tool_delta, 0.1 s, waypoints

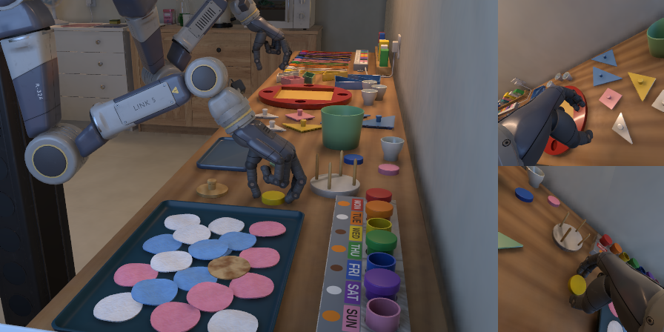R 41 368 859, -1 100 0, 97 1 -23, 45, tips 15 17 124, 24 77 125, 6 76 125, -10 40 66, -22 39 60. L 60 242 1480, 0 100 0, -99 0 -13, 49, tips 15 -15 124, 24 -79 125, 6 -79 125, -10 -40 66, -21 -39 60. Base. Camera 384, 0 35 94, 100 1 0

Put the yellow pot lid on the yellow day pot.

R500500502500500500489t500505500i500494500m500494500l500500500 L500500500500500500499t500500500i500500500m500500500r500500499l499500499 B500499500
